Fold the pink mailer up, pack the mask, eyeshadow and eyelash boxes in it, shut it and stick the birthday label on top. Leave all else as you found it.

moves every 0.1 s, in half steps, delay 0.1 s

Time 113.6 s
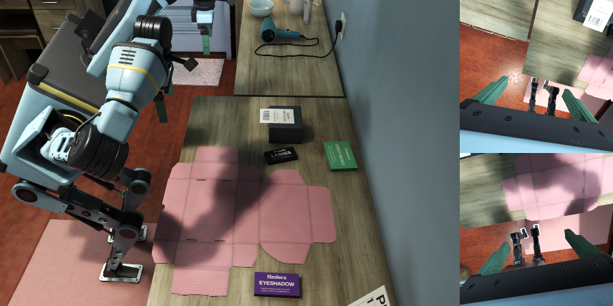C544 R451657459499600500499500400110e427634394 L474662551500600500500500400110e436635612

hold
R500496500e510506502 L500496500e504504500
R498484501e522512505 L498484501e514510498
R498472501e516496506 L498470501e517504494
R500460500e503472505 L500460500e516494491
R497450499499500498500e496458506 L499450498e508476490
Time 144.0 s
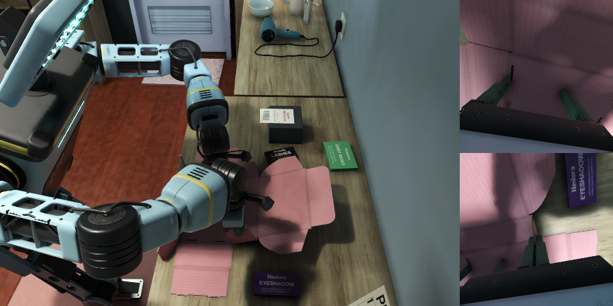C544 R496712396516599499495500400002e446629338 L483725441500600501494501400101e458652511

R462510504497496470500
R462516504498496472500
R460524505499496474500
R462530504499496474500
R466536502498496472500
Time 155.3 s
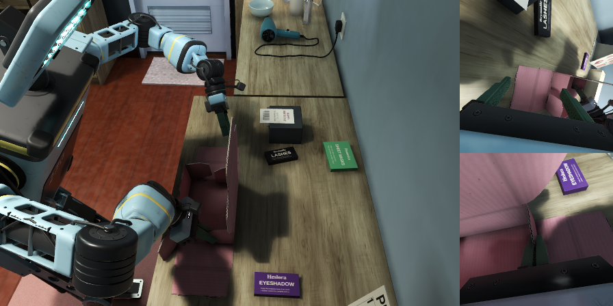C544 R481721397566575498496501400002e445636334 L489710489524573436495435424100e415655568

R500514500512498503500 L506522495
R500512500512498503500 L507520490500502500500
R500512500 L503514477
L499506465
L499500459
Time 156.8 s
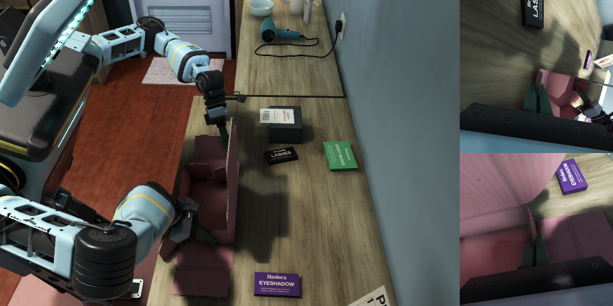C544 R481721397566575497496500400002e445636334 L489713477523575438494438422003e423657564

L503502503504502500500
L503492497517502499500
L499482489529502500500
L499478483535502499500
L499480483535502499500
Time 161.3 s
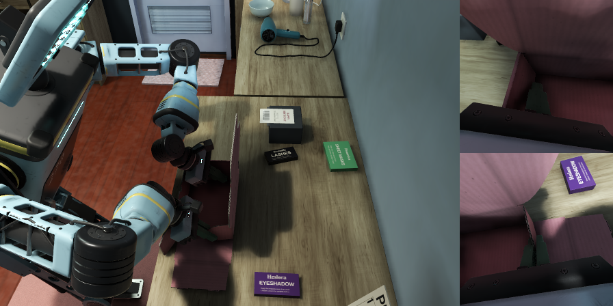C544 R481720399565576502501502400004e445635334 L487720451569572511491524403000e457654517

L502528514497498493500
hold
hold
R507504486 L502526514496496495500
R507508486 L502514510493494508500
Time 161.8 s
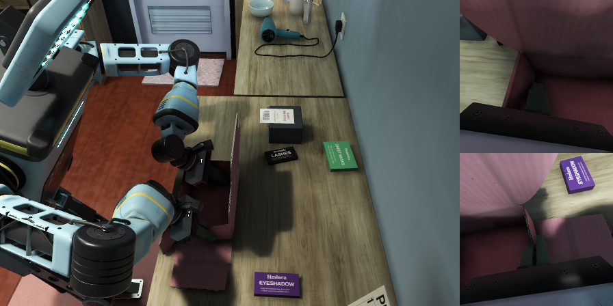C544 R481720399564577502501502400004e445635334 L487720451569572512491524403000e457654517

R507512486 L503498505489492518500
R507510486 L505486502487494519500
R505510487 L501478497485496520500
L496466495488496526500
L494454496489496529500
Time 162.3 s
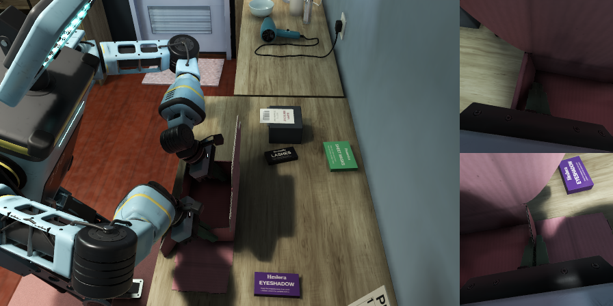C544 R482721398565576500498502400003e445635333 L487716450550586507493513401000e456651521

L494450496490498531500
L491450495489498534510
L490452498489498534506
L491456504491498533536
L490468520495498533500
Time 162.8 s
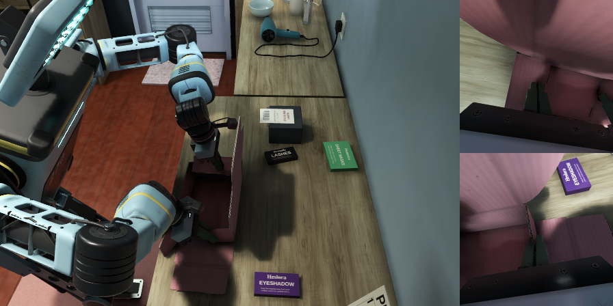C544 R482721398565576499498500400002e445635334 L484703449522597499493501400005e455644524

L489478534501500530500
L494488525500500520500
hold
L500502500501500502500
hold
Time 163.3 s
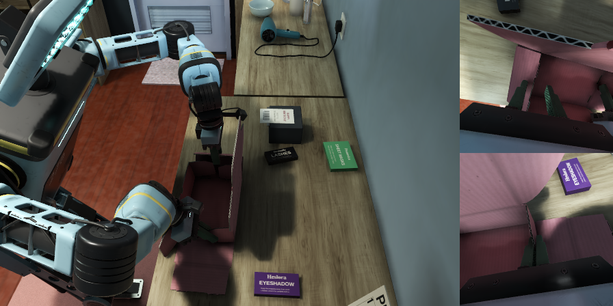C544 R482721398565576499498500400002e445635334 L483700454507600499493500400036e454643527

hold
hold
R500508496 L504476509495500498500e492482517
R500506496 L508454518489500496506
R500504496 L513468527480500494500
R500502496 L515496533472500493504
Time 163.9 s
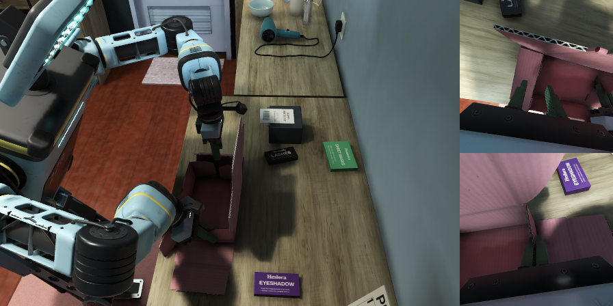C544 R482721397565576498497500400002e445635334 L484695456509599495493496400042e452640531

R501502497 L519508537468500493500
R502500499 L519510537467500491504
L519510535467500491500
L519508535467500491505
L520508535467498491500
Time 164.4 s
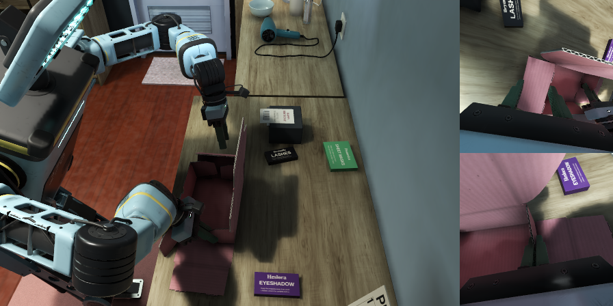C544 R482720397564577498497500400002e445635334 L489696466517592465491466407055e437649552

L520508533470498492500
L512506521480500496500
L503502507492500497500
hold
hold
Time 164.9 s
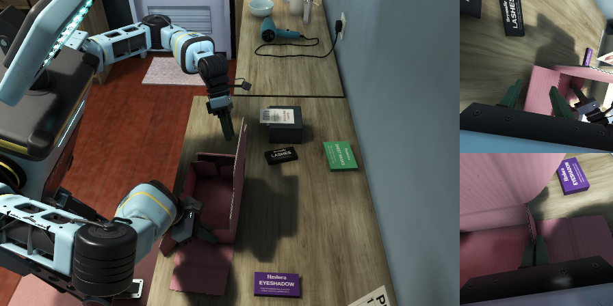C544 R482720397564577498497500400002e445635334 L492697472521583449490450414055e430652559

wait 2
R500500500
R498500501 L498500501
hold
L500500500
R500500500
hold
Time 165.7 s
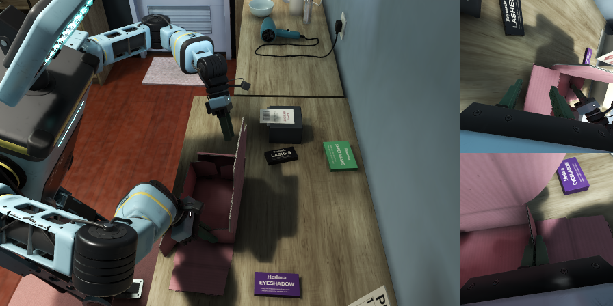C544 R482720397564577498497500400002e445635334 L491697472522583449490450414055e430652559

L504514498
L510538493500502500500
L511552486
L504546476500502500500
L496532467
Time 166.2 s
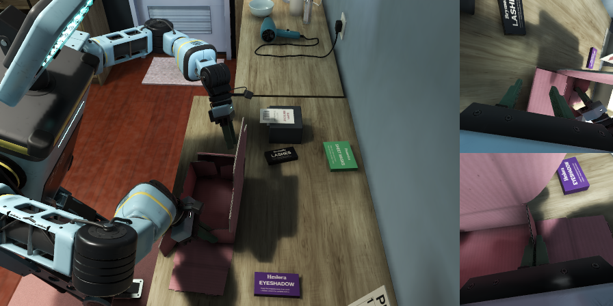C544 R482720397564577498497500400002e445635334 L493706469521583449489450414055e432656556

L493512457e523502478
L493502451500500500496
L493498446498500501500
L492500444498500501491
L493498446500500500500
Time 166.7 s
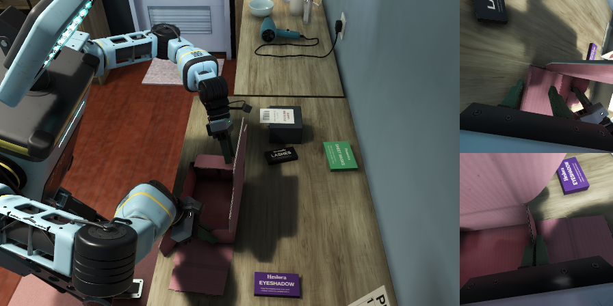C544 R482720397564577498497500400002e445635334 L491708457521583448489449415046e438657551

L494498459502500499500
L497498479
L499502494508500498500
L499506498521500497497
L499510498531500497495
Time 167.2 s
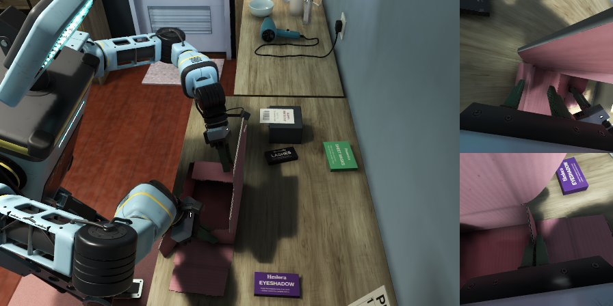C544 R482720397564577497496500400002e445635334 L490708450521586453488454412044e442657545

L501512497534500498500
L502516499536500497497
L501522502535500495500
L500530504533500496493
L502538508531500497500e523492454
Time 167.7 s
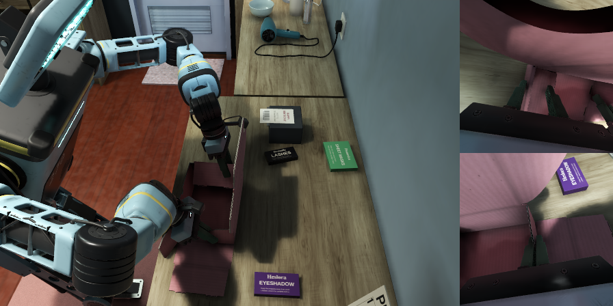C544 R482720397564577497496500400002e445635334 L491711451525595483487485402036e450653534

L501548513529500491500
L502558519527500483500
L503564530523500483500
L503568545515500489500
L505564553509498491508
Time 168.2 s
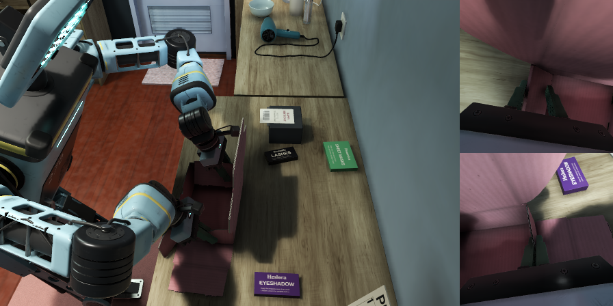C544 R481720397564577499498500400002e445635334 L491715452541591497486504401038e453651527

L504554556511498491500
L505540553513498490500
L504532547512496488500
L503530540511496491500
hold
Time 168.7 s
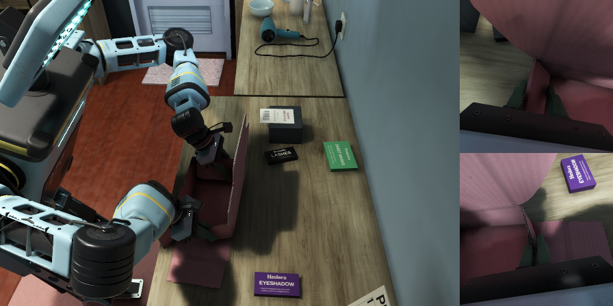C544 R481720399563577502501502400007e445635334 L492717457554584495485503401040e450653534

hold
L500530529513496505500
hold
L501528526
hold
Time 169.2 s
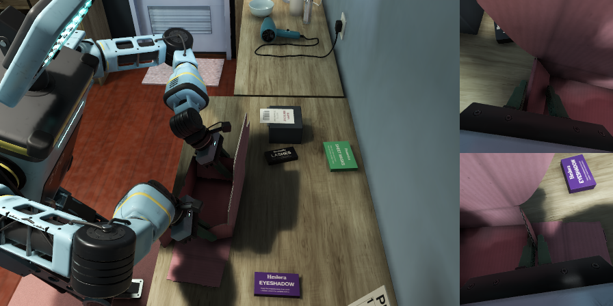C544 R481720399563577502501502400007e445635334 L492717457554584495485504401040e450653534

hold
hold
hold
hold
hold
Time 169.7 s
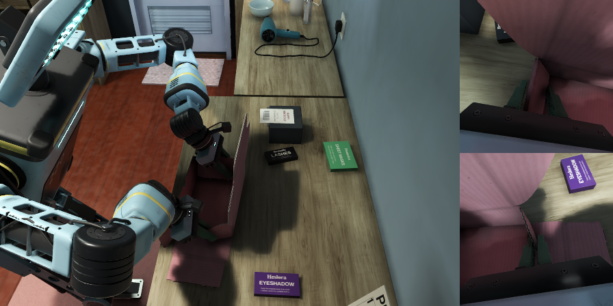C544 R481720399563577502501502400007e445635334 L492717458554584496486505401039e450653534

hold
hold
hold
hold
hold
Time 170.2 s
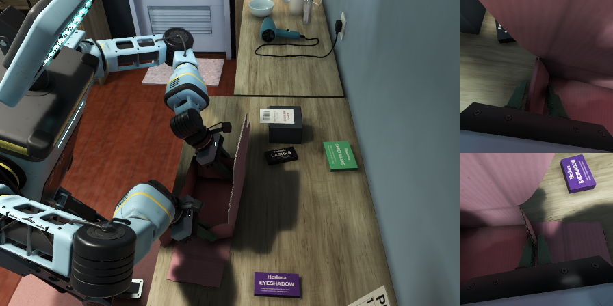C544 R481720399563577502501502400007e445635334 L492718458554584497486505401038e450654534

hold
hold
hold
hold
hold
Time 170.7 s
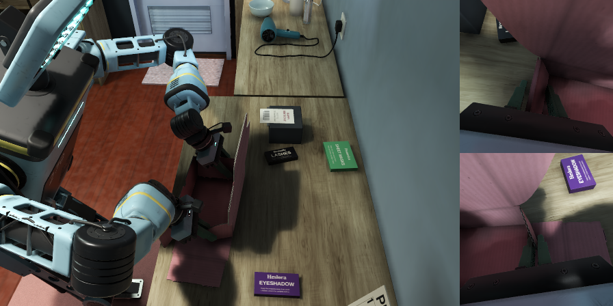C544 R481720399563577502501502400007e445635334 L492718459554584497486506401038e450654534

hold
hold
hold
hold
hold
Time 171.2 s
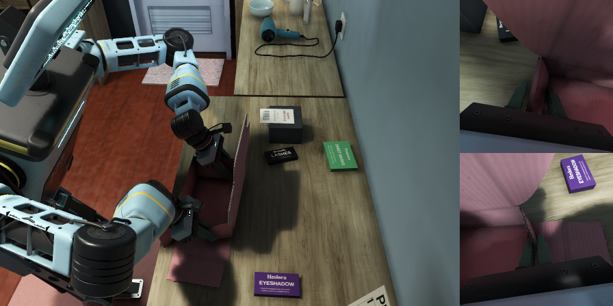C544 R481720399563577502501502400007e445635334 L492719459553585498486506401038e450654533

hold
hold
hold
hold
hold
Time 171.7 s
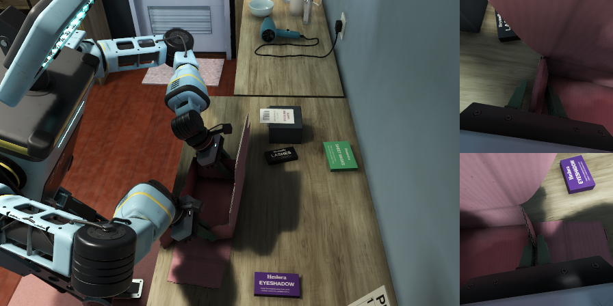C544 R481720399564577501500502400006e445635334 L492719459553585498486507401038e450654533

hold
hold
L499508512
hold
hold
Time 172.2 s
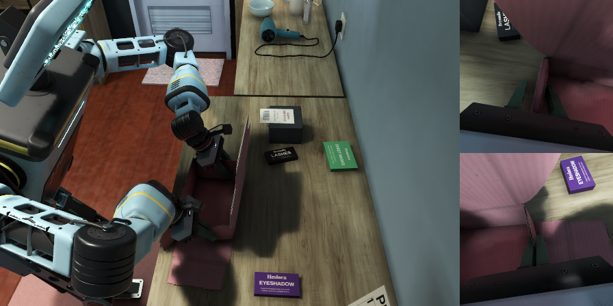C544 R481720399564577501500502400003e445635334 L492720459553585498486507401038e450654533

hold
hold
hold
hold
hold
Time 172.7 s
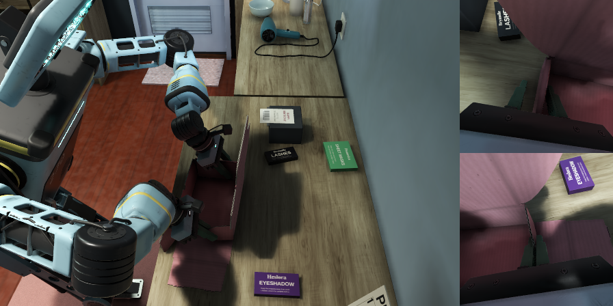C544 R481720399564577501500501400003e445635334 L492720459553585499486507401038e450654533

hold
hold
hold
hold
hold
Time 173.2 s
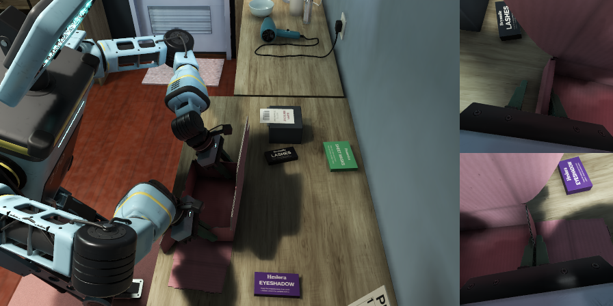C544 R481720398564577500499501400003e445635334 L492720460553585499487508401037e450654533

L502502510502500499500
L501500513502502499500
L503500516502502499500
L503500516504502498500
L502500514
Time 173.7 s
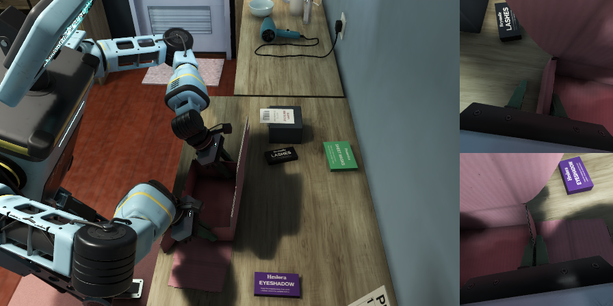C544 R482720399564577501500501400003e445635334 L492720460554584497484507402038e449654535

hold
hold
L501498513513500490500
L502498510519500478500
L501504506513500476500
L503514505506500480500
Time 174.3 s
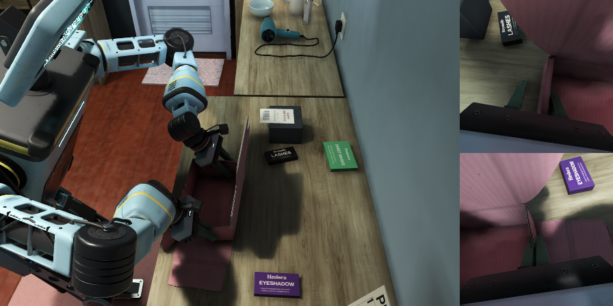C544 R482720399564577501500501400003e445635334 L492719460560580501484514402039e450654533

L502522508502500481500
L500528509502500479500
L498530510
hold
hold
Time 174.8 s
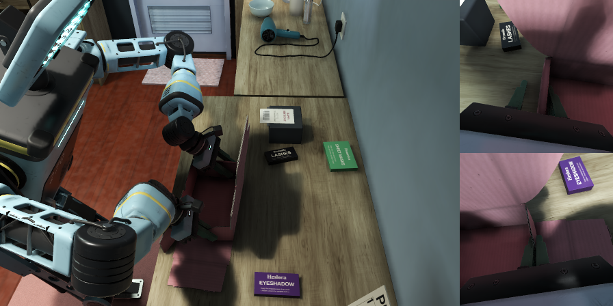C544 R481720398564577500499501400003e445635334 L493719460568574500484515402037e450656533

hold
hold
hold
hold
hold
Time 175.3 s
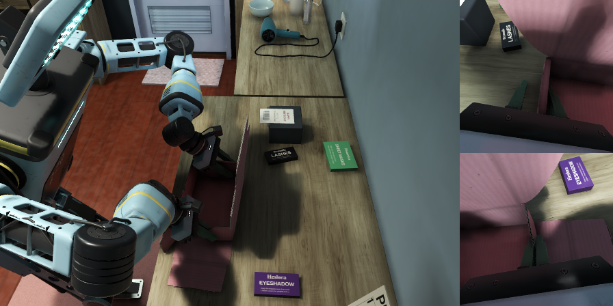C544 R481720398564577500499501400003e445635334 L493719460568574500484515402037e450656533

hold
hold
hold
hold
L495524509502498499500
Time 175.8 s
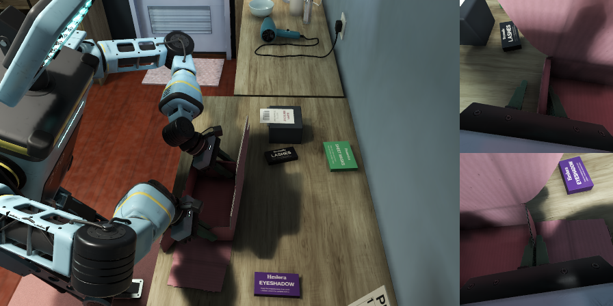C544 R481720398564577500499501400003e445635334 L493719460568574500484515402037e450656533

L494520507502498508500
L496512506501498513500
L498506505499496516500
L502506504499496518500
L503508505499498518500
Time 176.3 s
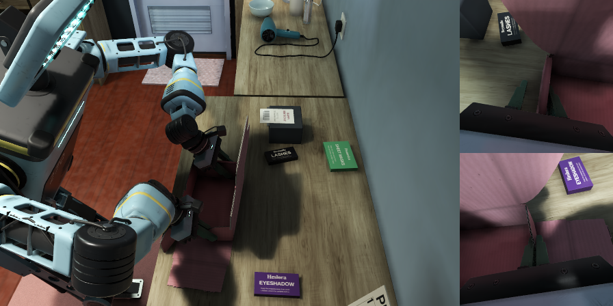C544 R481720398564577500499501400003e445635334 L492720460560580500485512402037e450655533

L501510506500498520500
L501512506501498522500
L502514508502496523500
L502512510505496524500
L503508516
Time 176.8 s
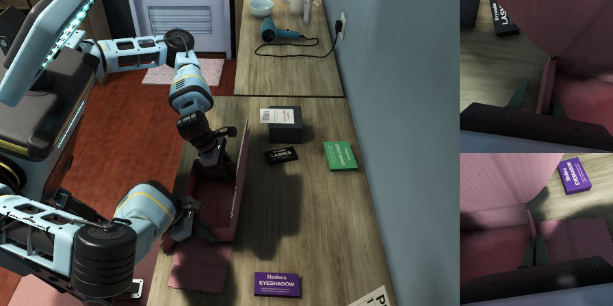C544 R482720398564577499498501400002e445635334 L492722459544590500484508402037e451654532

L503502521503500503500
L503500525503500497500
L503498525
L500500520504498498500
hold
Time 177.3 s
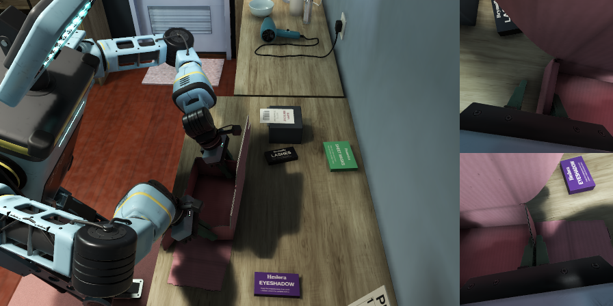C544 R481720399564577502501502400003e445635333 L492721462540592500484507402039e450653534

L502502514
hold
hold
L500498515508500488500
L501494517510502473500
L500492515509502467500e498496505
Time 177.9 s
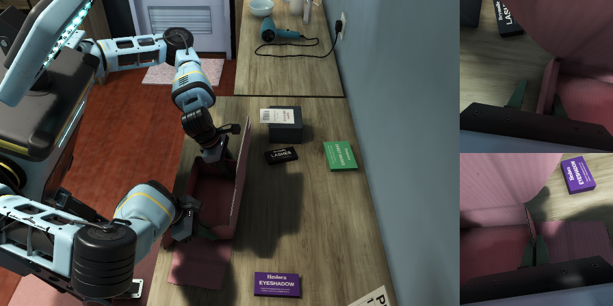C544 R481720399564577502501502400003e445635333 L492720462547589500484509402039e450653534

L500492515511502466500
L504500514508500470500
L504512514504500476500
L504518514502500479500
L502524514502500479500
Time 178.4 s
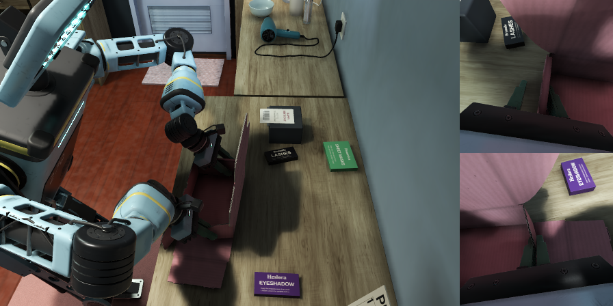C544 R481719399565576502501502400004e445635333 L492719462564577501483515403038e450654534

L500526515
hold
hold
hold
L496528511508500488500
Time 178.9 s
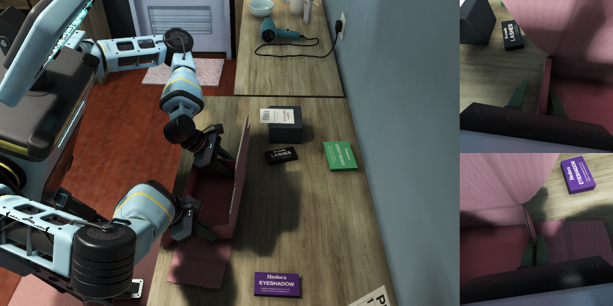C544 R481720399564577502501502400004e445635334 L493719462567574500484514402038e450655535

L496530506509500487500
hold
hold
hold
hold
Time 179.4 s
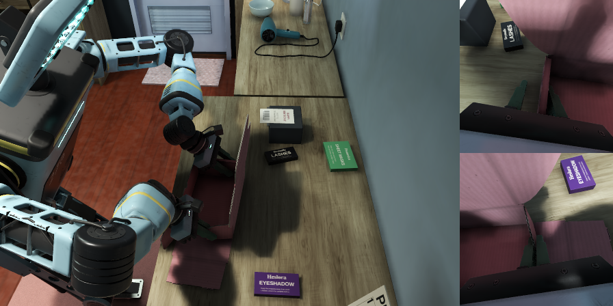C544 R481720399564577502501502400004e445635334 L493719461567574500483516403037e450655534

R506504484 L494514507507494501500
R508506483 L495500503509492514500
L498490501499494522500
L499482498488496527500
L497470497487496530500
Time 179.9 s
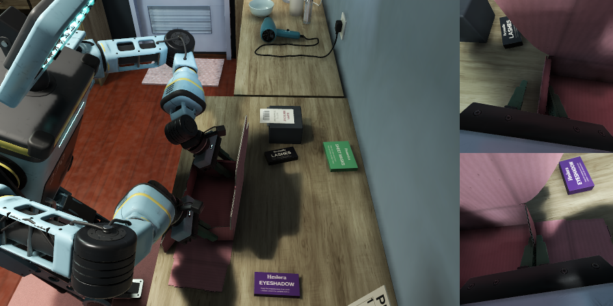C544 R482720398565576501499502400003e444635333 L492718460557582501484513402037e451652533

R500506491 L493456494495496531500
L490450492497498532500
L489450490498498534500
L490454492496498535500
L489460494498498534500
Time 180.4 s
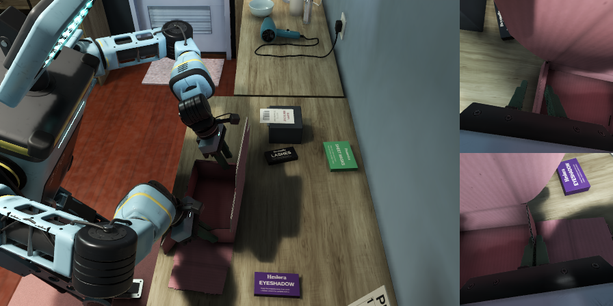C544 R482720397565576498497500400002e445635334 L489706458531595498485503401036e452644532

L487468500500500533500
L487478506503500530500
L492488506502500519500
hold
L500502500501500502500
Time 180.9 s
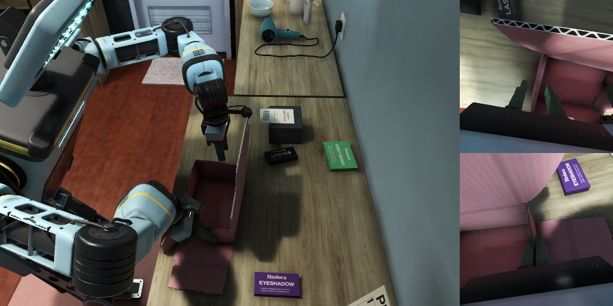C544 R482720397565576498497500400002e445635334 L487700458508600498485499401036e453642530

hold
hold
L501522497
R498506496499500503510 L500544496
R498506496499500503509 L500554496
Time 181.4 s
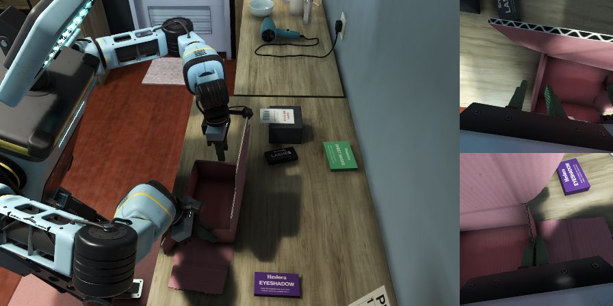C544 R482720397565576498497500400002e445635334 L486703458507600499485500401036e453644529

R501504497500502500515 L500552496
R500500500500502500500 L500550496
R498492501 L498546496500498500464
R491458500 L498530496
R483424497
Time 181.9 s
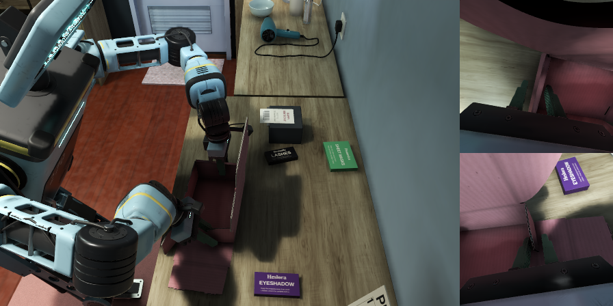C544 R482720397564577498497500400022e445635334 L486716457507600499485500401027e454650528

R472416497502500504500e478434481 Le500498500
R462432498502500508494
R456458500502502519500
R450480501504504529496
R444494504506504532500
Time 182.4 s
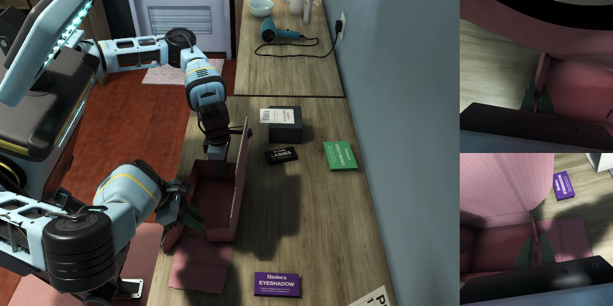C544 R473702397559581499496501400016e440621329 L486717456507600499486500401009e454650527

R439498506507504534496
R436502505507506534500
R435502503507506534500e491494489
R438502504505504535500e493496490
R441504505507504534494e494502492
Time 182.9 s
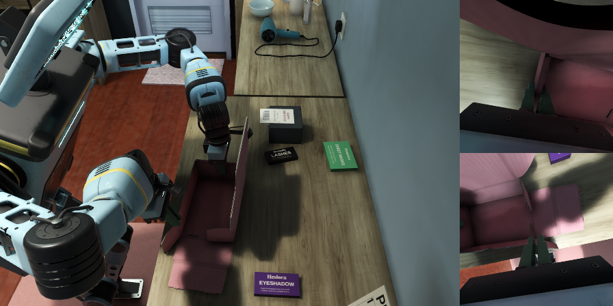C544 R455701398528596503490506401007e436618325 L486717456507600499486500401009e454650527

R449516504506504528500
R461534502505502520500
R480562500501502506500
R497580499498502496500
R502556499
